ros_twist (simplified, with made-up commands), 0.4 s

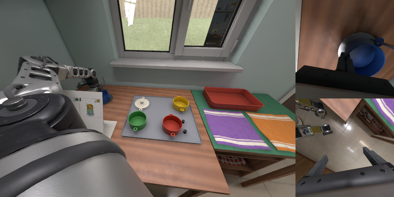R 330 -240 1074, 0 0 -100, 100 0 0, 110. L 242 708 843, 0 0 -100, 66 75 0, 4. Base. Head 45 40. Camera 100 60 1321, 54 54 -64, 71 -71 0

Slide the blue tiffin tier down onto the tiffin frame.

right_twist: {linear: {x: 0.000, y: 0.000, z: 0.000}, angular: {x: 0.00, y: 0.00, z: 0.00}}
right_gripper: {position: 0.110}
left_twist: {linear: {x: 0.000, y: 0.000, z: -0.002}, angular: {x: 0.00, y: 0.00, z: 0.00}}
left_gripper: {position: 0.016}
cmd_vel: {linear: {x: 0.000, y: 0.000}, angular: {z: 0.000}}
head: {pan: 0.00, tilt: 0.00}
